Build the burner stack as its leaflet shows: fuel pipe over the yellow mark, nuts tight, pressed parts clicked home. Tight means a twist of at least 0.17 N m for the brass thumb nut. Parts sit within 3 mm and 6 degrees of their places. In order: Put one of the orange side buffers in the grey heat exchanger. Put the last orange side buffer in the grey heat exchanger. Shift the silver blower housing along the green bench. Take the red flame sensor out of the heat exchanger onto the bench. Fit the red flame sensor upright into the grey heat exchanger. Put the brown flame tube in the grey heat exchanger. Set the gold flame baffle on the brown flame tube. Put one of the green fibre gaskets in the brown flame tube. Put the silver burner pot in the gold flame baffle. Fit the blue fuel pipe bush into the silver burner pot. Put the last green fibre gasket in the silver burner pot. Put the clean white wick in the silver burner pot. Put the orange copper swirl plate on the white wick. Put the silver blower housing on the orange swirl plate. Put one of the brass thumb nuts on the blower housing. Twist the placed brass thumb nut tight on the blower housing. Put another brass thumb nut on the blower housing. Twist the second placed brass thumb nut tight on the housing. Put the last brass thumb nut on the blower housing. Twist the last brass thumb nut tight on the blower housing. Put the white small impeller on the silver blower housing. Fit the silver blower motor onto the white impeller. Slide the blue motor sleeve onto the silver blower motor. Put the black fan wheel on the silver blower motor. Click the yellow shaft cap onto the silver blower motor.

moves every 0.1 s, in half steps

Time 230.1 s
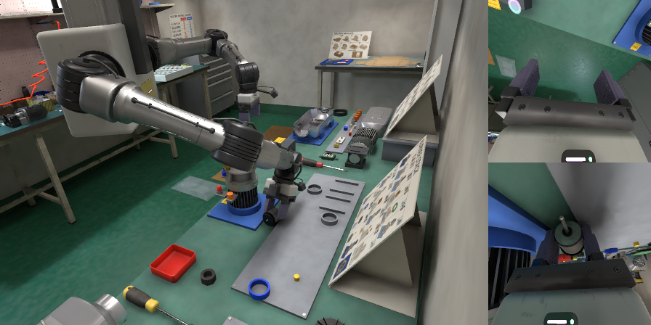C527 R509650458470589465575500434041e489566415 L496598549500600500460500408094e463530620

R500474500
R500446500
R500410502504498498500
R496386504510498496500
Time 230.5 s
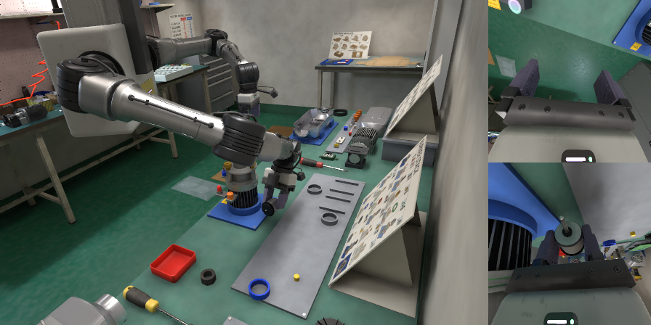C527 R509637459471590467576500435041e490561410 L496598549500600500460500408094e463530620

R492372508520496491500e508424436
R486370513528492487500e499424428
R483372517535490485500e489430422
R479374519539490483500e481444425
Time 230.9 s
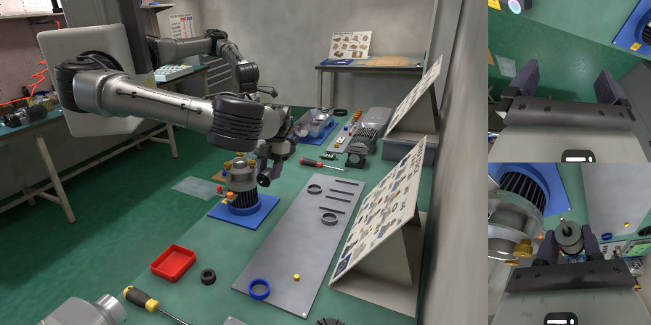C527 R506611462482597486580506440041e490546396 L496598549500600500460500408094e463530620

R477390521545488480500e473456423
R475412525549486478500
R473436527551486476500
R471456527551486476500
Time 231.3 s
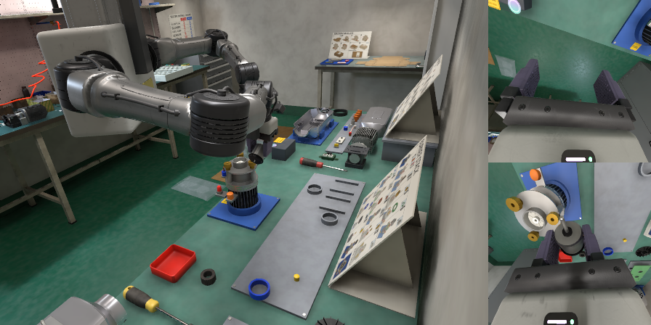C527 R501594467498598519586511451041e484540381 L496598549500600500460500408094e463530620

R473472525551486476500
R473482525551486478500
R473488525551486476500
R471492525551486476500
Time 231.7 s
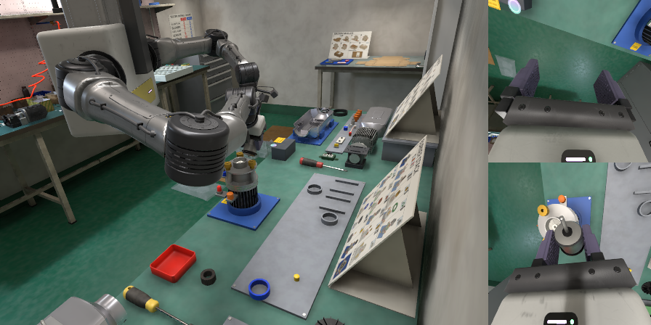C527 R495591472511585552593511464041e474546370 L496598549500600500460500408094e463530620

R471496525553486476500e446542456
R471498525553486476500
R471500523551486476500
R471502521549488476500
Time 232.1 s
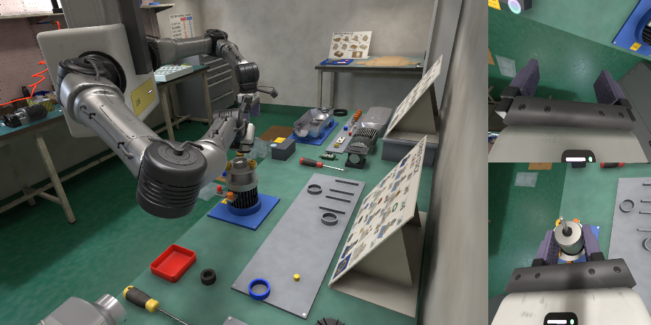C527 R489590477516558580597506476041e464555362 L495598549500600500460500408094e463530620

R473508517543490478500
R477512515535490483500
R488522508522494491500
R496528504510498498500
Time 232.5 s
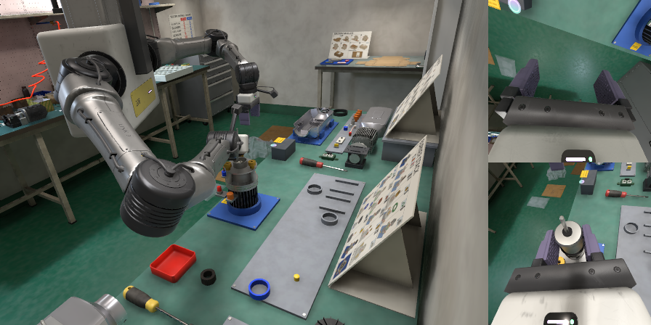C527 R485593480516538591598500482041e457562360 L495598549500600500460500408094e463530620

R500522500
hold
hold
hold
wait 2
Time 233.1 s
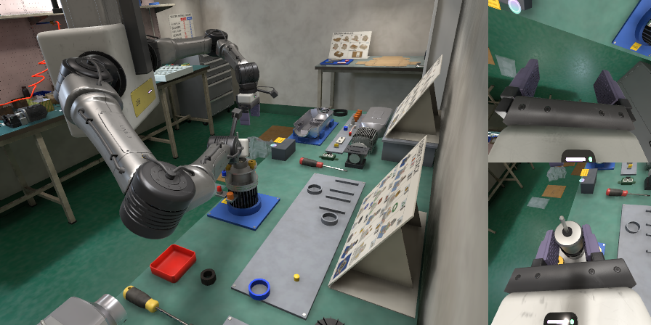C527 R485596479516538591598501482041e457564360 L495598549500600500460500408094e463530620

R500500500
R500504500
R498508502500498498500
R498510502
R500510500
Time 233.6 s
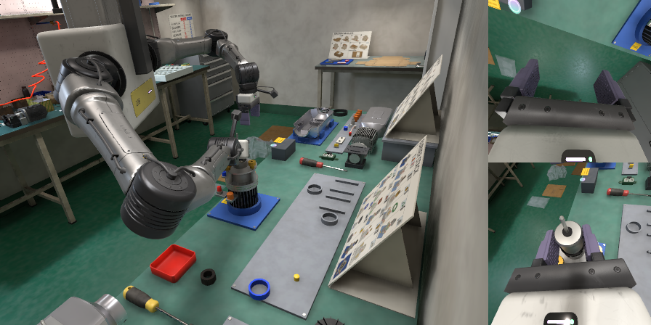C527 R485597480516538591599500483041e457564360 L495598549500600500460500408094e463530620

R502510498
R500510498
R500508500
R500508500
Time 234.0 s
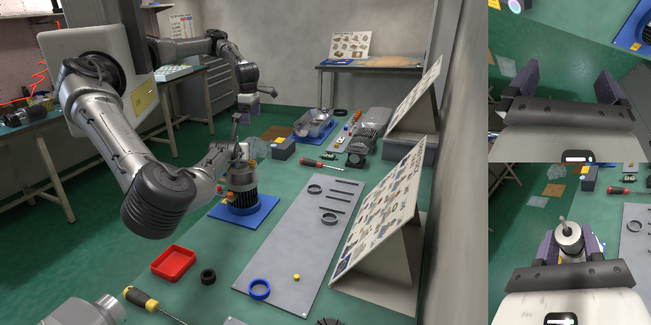C527 R485599480516538591599500483041e457564360 L495598549500600500460500408094e463530620

R500510500
R500510500
R500512500
R500514500
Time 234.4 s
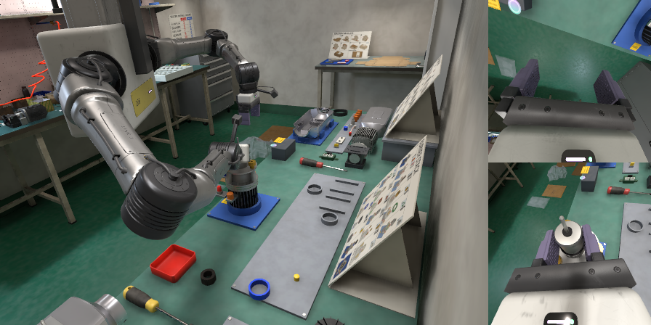C527 R485600479516537592599500483041e457565361 L496598549500600500460500408094e463530620

hold
hold
R500516500
R500518500498502502500
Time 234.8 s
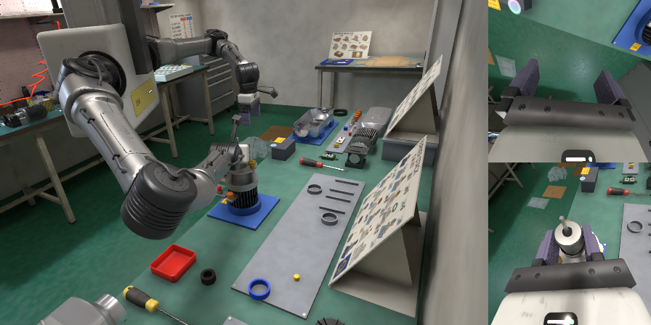C527 R485600479516536592599500483041e457564361 L496598549500600500460500408094e463530620

hold
hold
R500508500
R500504500496500500510
R500502500496500500506
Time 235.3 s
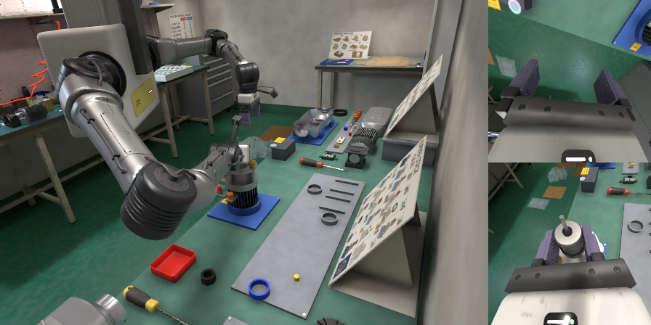C527 R485600480516536592599500483041e457565360 L496598549500600500460500408094e463530620

hold
hold
R500496500
R500474500
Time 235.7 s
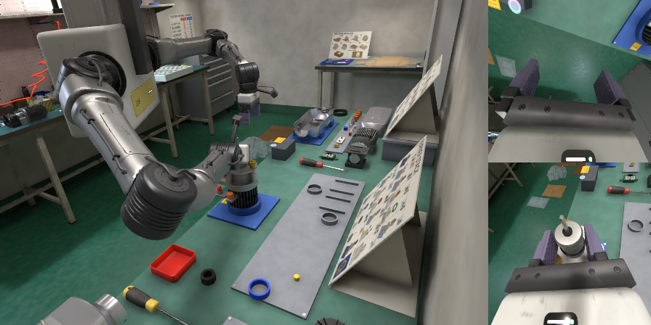C527 R485600480516537591599500483047e457565361 L496598549500600500460500408094e463530620

R502454494496502502500
R505464462480504507500
R509492428462506513500
R510522404451506518500
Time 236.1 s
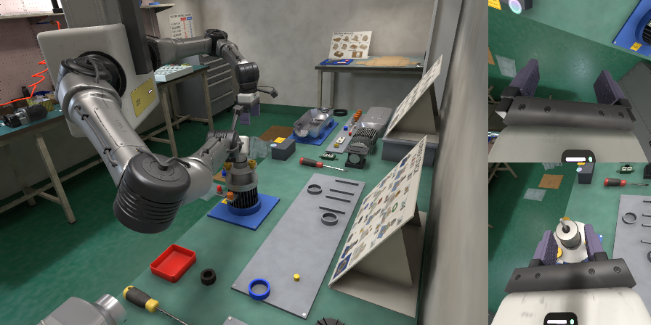C527 R486594472516550585598502480047e456556356 L496598549500600500460500408094e463530620

R510544398447506520520
R508558396445508520500
R508562396445508520500
R510560394445508520500e496470490
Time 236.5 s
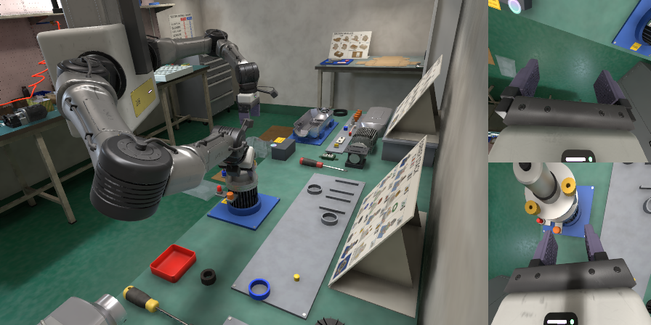C527 R488604451511580560596507473051e452547351 L495598549500600500460500408094e463530620

R510560392443508522500
R510558392443508522500
R508558392443508520500
R508556392445508520500
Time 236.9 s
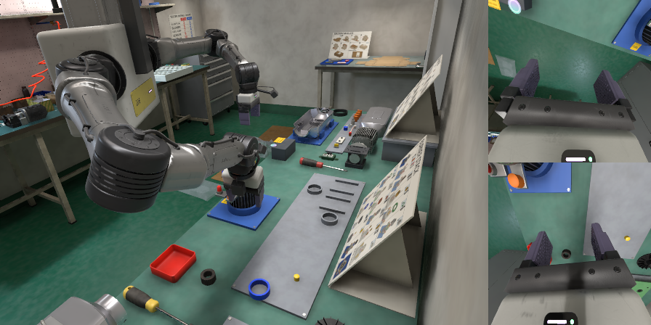C527 R490616429500597524593508465067e453543350 L496598549500600500460500408094e463530620

R508554392445508520500
R508552392443508520500e527498517
R508552392443508520500
R508550394445508520500
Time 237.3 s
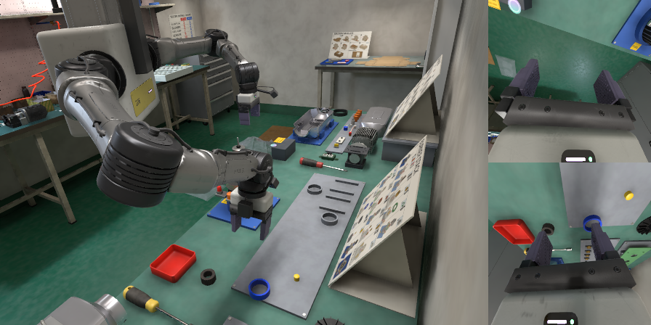C527 R491626407487598486590506456067e457544353 L496598549500600500460500408094e463530620

R506548400449508520500
R507540414455506516500
R505532430462504513500
R502522450472504509500
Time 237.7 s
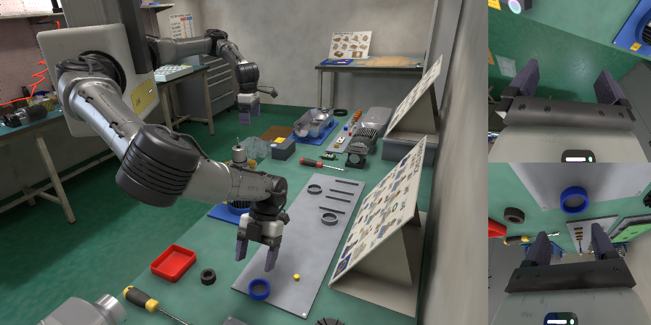C527 R493635389474587457587502451067e462547358 L496598549500600500460500408094e463530620

R501514468482502505500
R501508484490500502500
hold
hold
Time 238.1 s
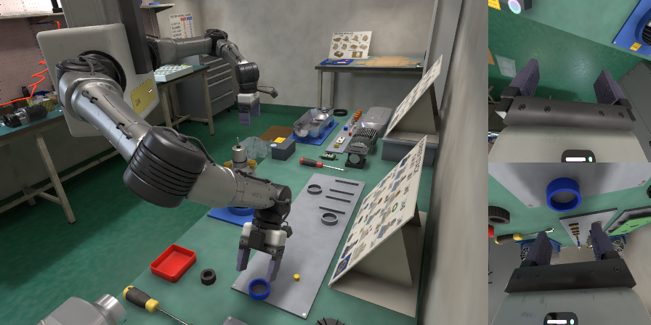C527 R493637384471582450587500450067e463549359 L496598549500600500460500408094e463530620

hold
R500522500e508508510
R500542502e511520516
R500548502e511524518
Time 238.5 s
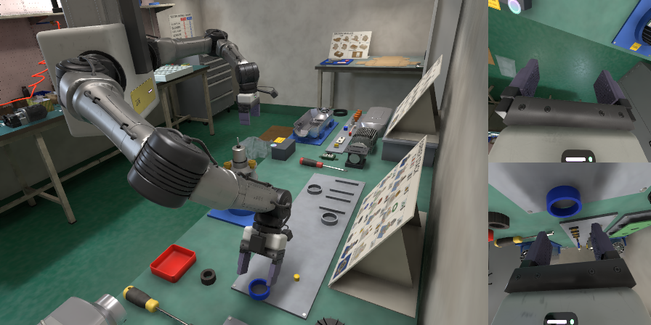C527 R493641384471582450587500450067e464550361 L496598549500600500460500408094e463530620

R500542502e509522516
R500536500
R500530500
R500518500
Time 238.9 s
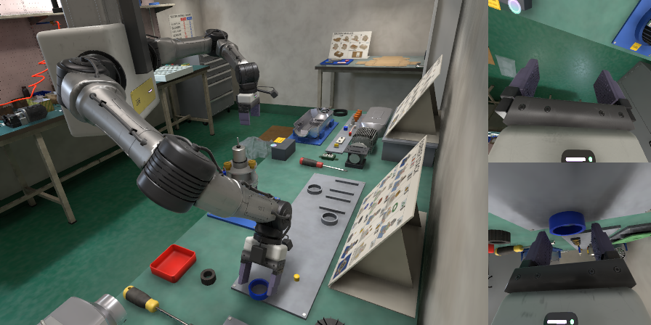C527 R493648384471582450587500450067e466555364 L496598549500600500460500408094e463530620

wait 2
R500500500500500500460
R500500500500500500460
R500500500500500500460
hold
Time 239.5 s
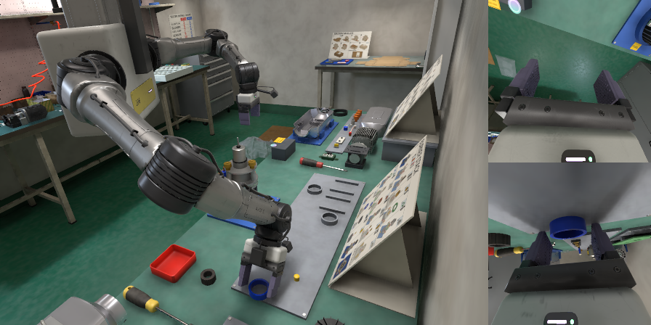C527 R493649384471582450587500450067e466555364 L496598549500600500460500408094e463530620

hold
R500500500500500500460
R500500500500500500460
R500500500500500500490
R500500500500500500490
R500500500500500500490
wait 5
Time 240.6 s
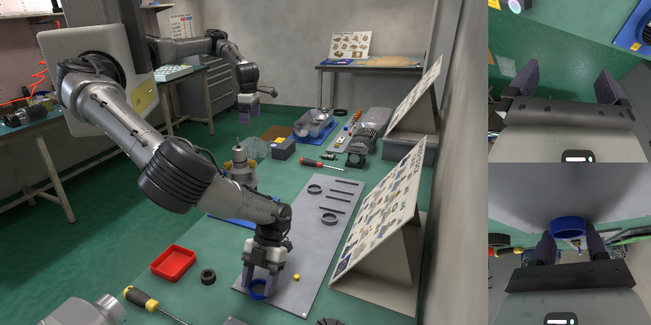C527 R493649384471582450587500450051e466555364 L496598549500600500460500408094e463530620

R500476504500502500500
R498452512500504500500
R495430538500510500500
R493422568500518502500
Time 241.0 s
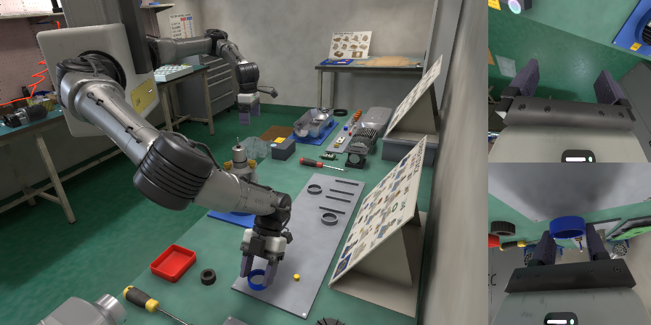C527 R492641388470582451585499447051e465552362 L496598549500600500460500408094e463530620

R489418592500524502500e525474515
R488420601500528500500e531476523
R488422603500528500500e533480527
R488422603500528502500e533484531
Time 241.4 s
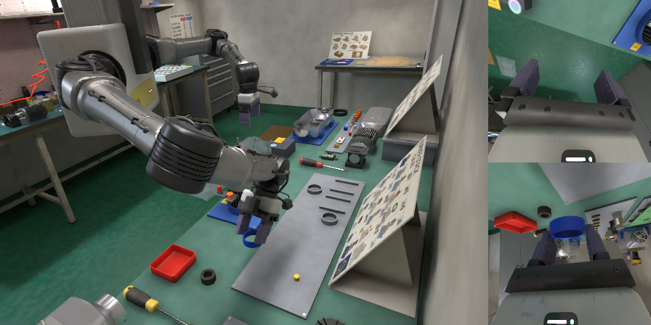C527 R490624407462582458574499433051e471547366 L496598549500600500460500408094e463530620

R488422605500528502500e535484535
R488422605500528502500e535482537
R488422605500528500500e538482543
R488420603502528500500e536482545
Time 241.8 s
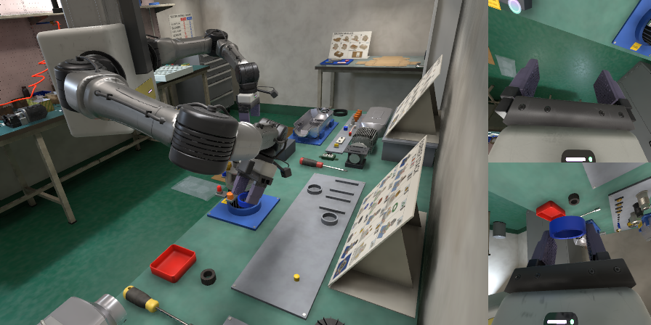C527 R488608428454582466559499420051e478543374 L496598549500600500460500408094e463530620

R488422605502528502500e538478551
R488422605500528502500
R488422605500528502500
R488422605500528500500
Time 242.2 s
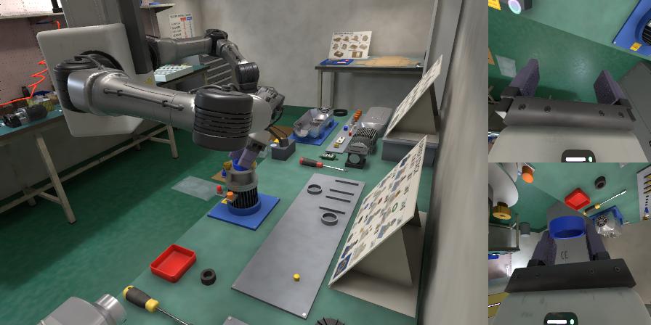C527 R485592450448582475543500409051e486538385 L496598549500600500460500408094e463530620

R488424603502528500500
R488428605502528500500
R490454602500528502500
R491486592500524500500e522496563
